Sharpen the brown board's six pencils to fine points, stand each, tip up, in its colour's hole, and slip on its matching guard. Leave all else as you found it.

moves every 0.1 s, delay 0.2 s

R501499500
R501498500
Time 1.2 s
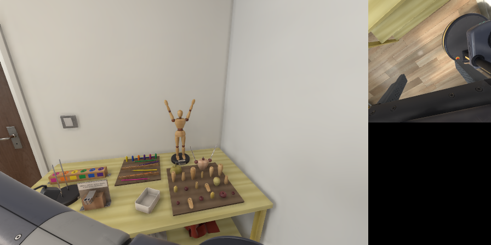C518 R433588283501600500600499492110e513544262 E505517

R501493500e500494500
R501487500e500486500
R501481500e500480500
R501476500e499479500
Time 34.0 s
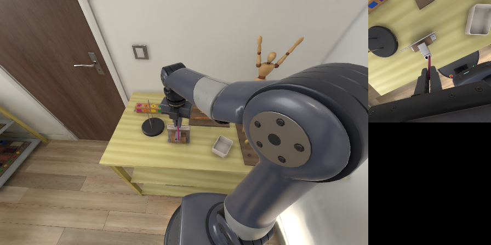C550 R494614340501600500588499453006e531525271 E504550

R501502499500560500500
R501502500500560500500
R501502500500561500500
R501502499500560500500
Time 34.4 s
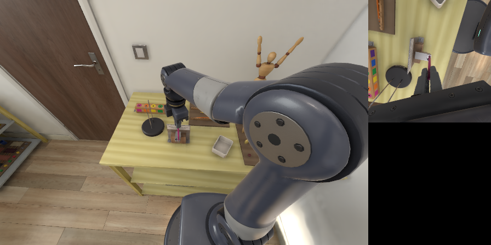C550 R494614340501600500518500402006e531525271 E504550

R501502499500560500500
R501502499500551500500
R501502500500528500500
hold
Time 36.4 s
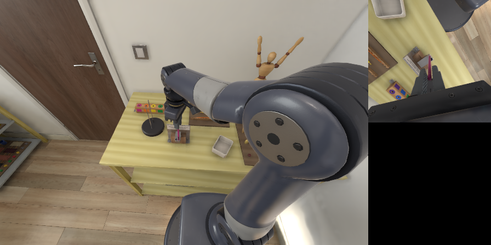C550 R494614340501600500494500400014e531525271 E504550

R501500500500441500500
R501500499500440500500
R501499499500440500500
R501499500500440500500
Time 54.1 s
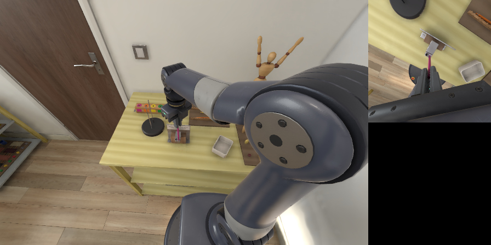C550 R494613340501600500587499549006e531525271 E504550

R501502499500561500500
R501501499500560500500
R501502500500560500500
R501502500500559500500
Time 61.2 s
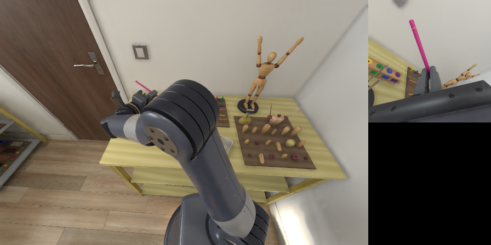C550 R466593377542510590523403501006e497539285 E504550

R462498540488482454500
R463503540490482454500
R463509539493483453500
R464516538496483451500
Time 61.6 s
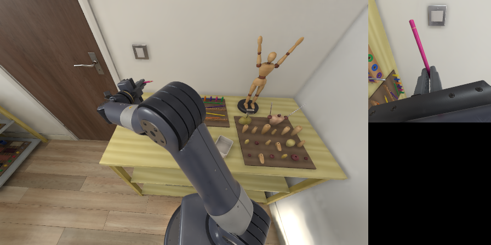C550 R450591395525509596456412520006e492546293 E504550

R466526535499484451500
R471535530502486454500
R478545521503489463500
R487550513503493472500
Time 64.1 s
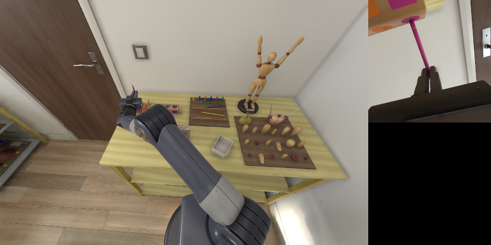C550 R429626417498499600400501498006e479576311 E504550

R501504499
R501504499
R501504499
R501505499
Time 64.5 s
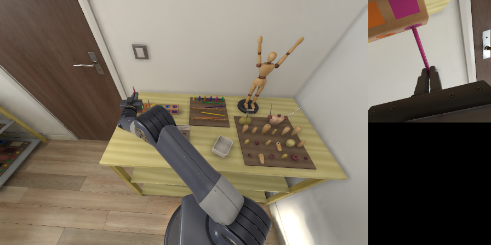C550 R429628417498499600400501498006e479577312 E504550

R501505499
R501505500
R501504500
R501504499
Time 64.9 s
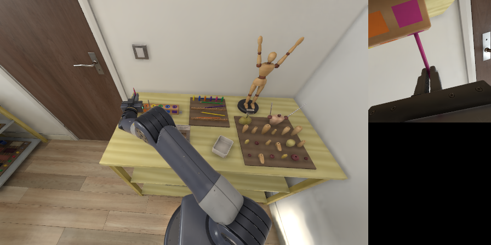C550 R429631417498499600400501498006e478579312 E504550

R501504499
R500505499
R501505499
R501505499
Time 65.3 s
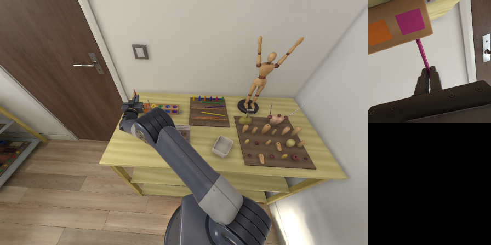C550 R429633417498499600400501498006e478581313 E504550

R501505499
R501504499
R501504499
R501503499
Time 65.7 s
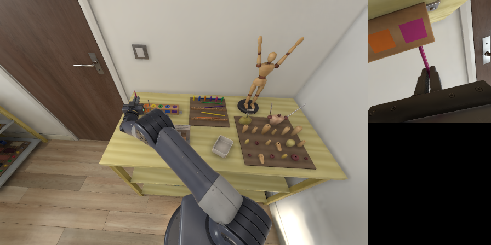C550 R429636417498499600400501498006e477582313 E504550

hold
R501499500
hold
R501499499
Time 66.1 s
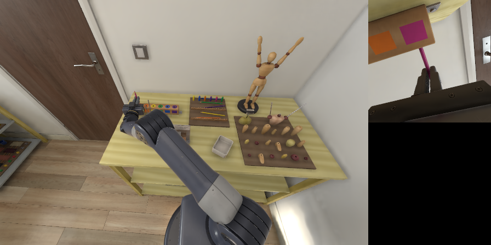C550 R429636417498498600400501498006e477583314 E504550

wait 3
R501499499500500501513
hold
R501499499500500500500
hold
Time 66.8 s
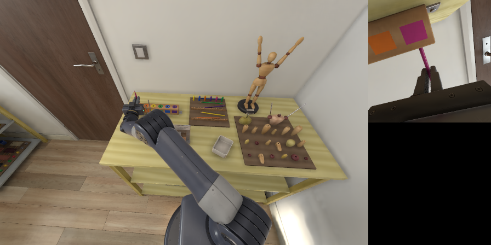C550 R429636417498499600400500498016e477582313 E504550

hold
hold
hold
hold
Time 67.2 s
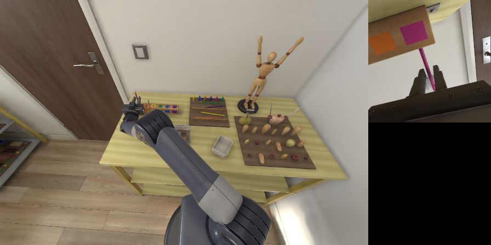C550 R429636417498499600400501498019e477582313 E504550

hold
R501497496
R501494490
R501490479
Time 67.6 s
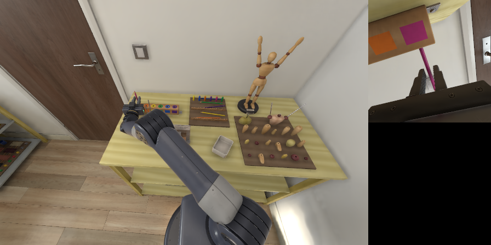C550 R429636417498499600400501498019e477582313 E504550

R502485469500500501500
R505477461499501505500
R508470455497501509500
R516463459494501516500
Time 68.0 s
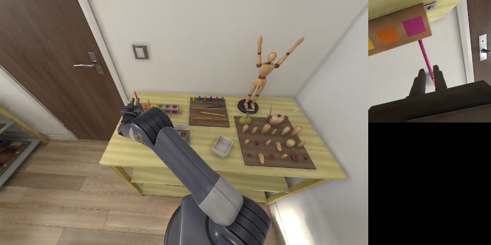C550 R429631406498499600400499498019e477571306 E504550

R523456466492502523503
R531454478490504530500
R538455490489506535500
R545460503488508537500
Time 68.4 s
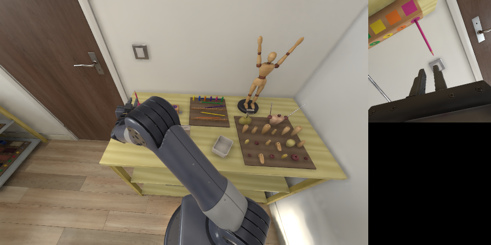C550 R437615390499507600404471501022e489549293 E504550

R549463511488510538500
R551471518488512537500
R553477523489513537500
R554484526490514536500
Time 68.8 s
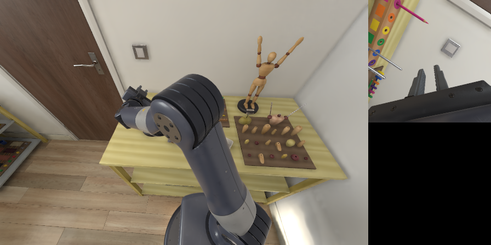C550 R456598392502525597435427520022e507535287 E504550

R555490527489516535500
R556496528489518535500
R556502527490519534500
R557508527491521533500
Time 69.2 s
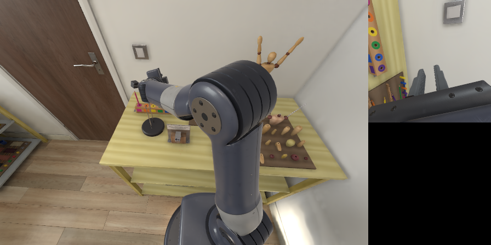C550 R483593405506544590496410544022e520531287 E504550

R556513526491522532500
R556519525491524532500
R553522522491525530500
R553527521491526529500
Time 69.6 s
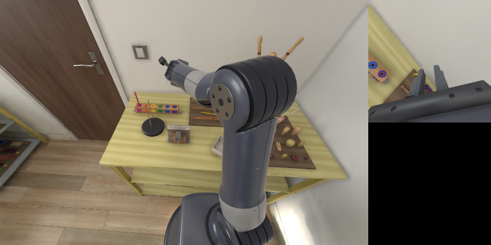C550 R507599416509559580553429546022e526533294 E504550

R553531520492528528500
R550534517493529526500
R548536515493530525500
R547540513494529523500
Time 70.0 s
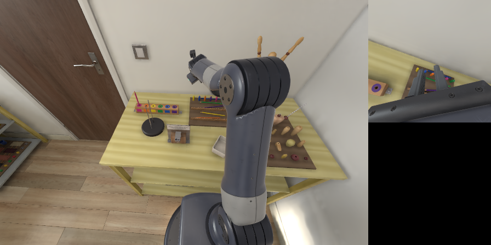C550 R527610424511571570588460526022e533539306 E504550

R545542511495526519500
R542545509496521515500
R539546508497516510500
R530543507498510506500
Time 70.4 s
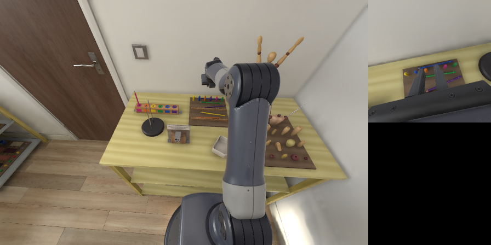C550 R549631429513581557599494485022e540549319 E504550

R519536506
R508524504500501500500
R503512501
R501504500
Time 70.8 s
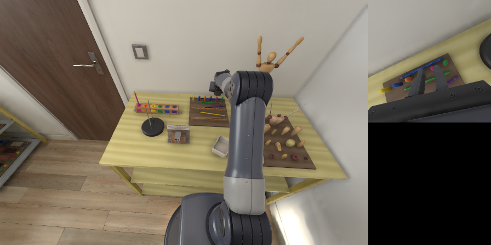C550 R558647432514583554597499476022e544558326 E504550

hold
hold
hold
R500501500501500500500
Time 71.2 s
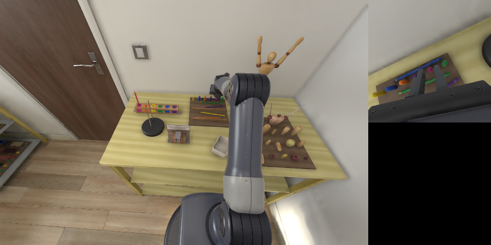C550 R558648433515583554597499476022e544559327 E504550

R500504502
R500509503
R500511503501500500500
R501513503
R501513502
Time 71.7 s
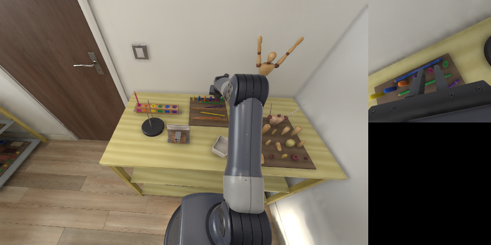C550 R558651434515582555597499476022e544561329 E504550

R501510501
R501506501
R501502500
hold
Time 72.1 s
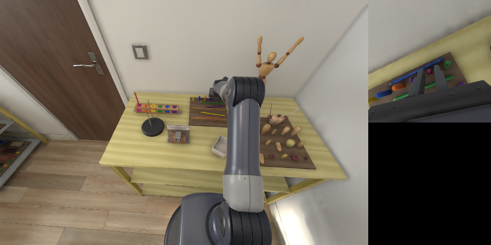C550 R559657435515582555597499476022e544564331 E504550

R500499499500500500487
hold
hold
hold
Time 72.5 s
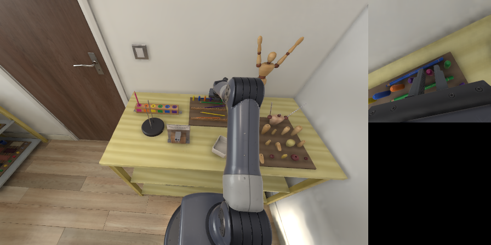C550 R559657435515582555597499476018e544564331 E504550

hold
hold
R500494499500500500497
R500488499500500500497
R500479499500500500497
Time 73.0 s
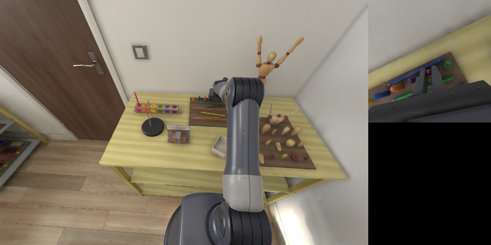C550 R559656435515582555597499476012e544564331 E504550

R498473499500500500497
R487468497500499500497
R472466495500498501497
R457468492500497501497
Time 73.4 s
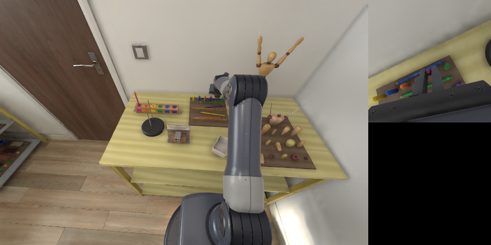C550 R555643435514582555597499477012e543559327 E504550

R447471490500495500500
R442475489499493500500
R441477489499492500500
R442479490499492500500
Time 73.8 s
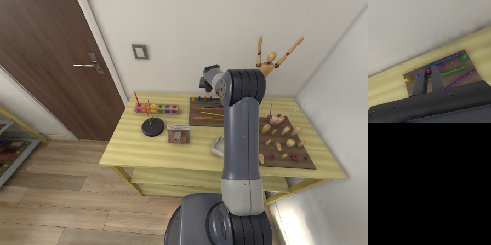C550 R535633431510582556599499483012e534552321 E504550

R442480489499492500500
R439480488500492501500
R440480489500492501500
R441481489500491500500
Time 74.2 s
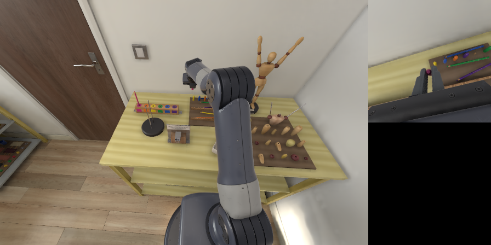C550 R505623427502583556600499497012e524549316 E504550

R441482489500491500500
R440483489500492501500
R440484489500492501500
R440484488501491500500
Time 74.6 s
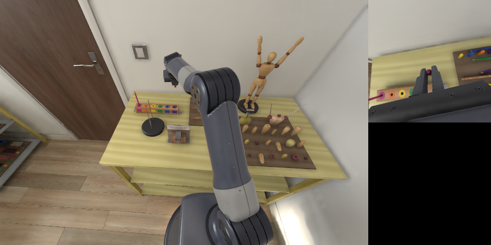C550 R482616424496583556600499508012e515550314 E504550

R440484488501491500500
R440485489501492501500
R440488489501493501500
R440491489501494501500
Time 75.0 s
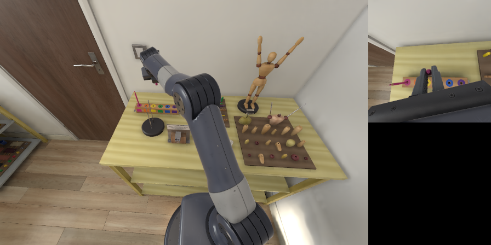C550 R455610419489582556598499520012e504555314 E504550

R443495489501495500500
R459506492
R475516494
R490515497
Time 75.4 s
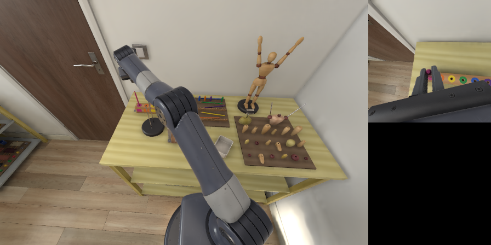C550 R432609416486582556596499527012e492566316 E504550

R498509498500499501500
R501504499
hold
hold
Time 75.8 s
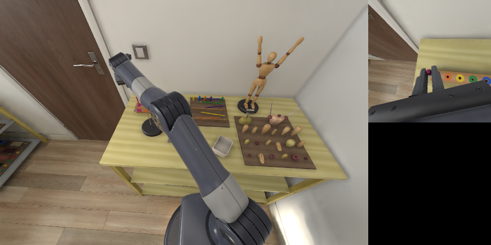C550 R429614415484582555596500528012e490568316 E504550

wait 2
R502501499
R502503498501501500500
R502504498
R501504498
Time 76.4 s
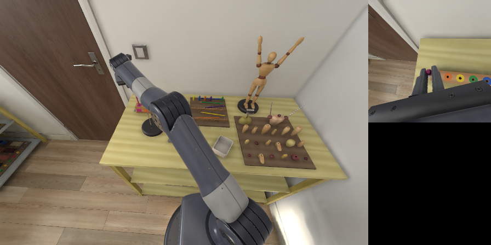C550 R429615415485582556596500527012e490568316 E504550

R502505499
R501504499
R501504499
R501505499
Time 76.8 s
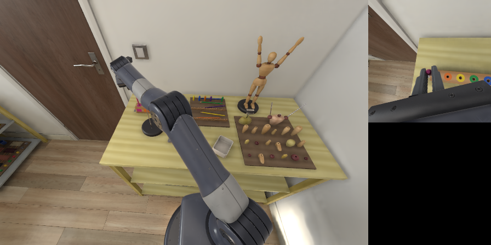C550 R429618415485581556596499527012e491567316 E504550

R501505499
R501504499
R501506499
R501507499499500499500
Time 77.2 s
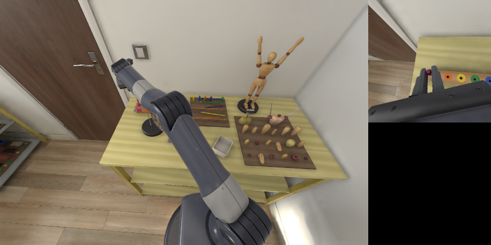C550 R429619415485581556596499527012e490567316 E504550

R501508499
R501508499
R501508499
R501508499
